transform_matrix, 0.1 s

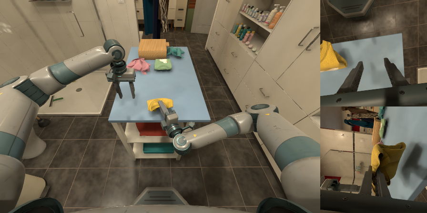R 580 -2 125, 94 34 -8, -9 0 -100, 8. L 625 186 143, 0 0 -100, 0 100 0, 60. Base. Head 0 50. Camera 133 0 639, 64 0 -77, 0 -100 0
right matrix: 0.343 -0.085 0.935 0.580 -0.939 0.002 0.344 -0.002 -0.031 -0.996 -0.079 0.125; gripper: 0.008
left matrix: -1.000 -0.001 -0.001 0.625 -0.001 1.000 0.001 0.186 0.001 0.001 -1.000 0.143; gripper: 0.060
base: 0.000 0.000 0.000
head: 0.000 0.872

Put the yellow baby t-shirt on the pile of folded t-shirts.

right matrix: 0.343 -0.082 0.936 0.600 -0.939 0.003 0.345 -0.004 -0.031 -0.997 -0.076 0.146; gripper: 0.007
left matrix: -1.000 -0.001 -0.001 0.624 -0.001 1.000 0.000 0.185 0.001 0.000 -1.000 0.143
head: -0.002 0.871
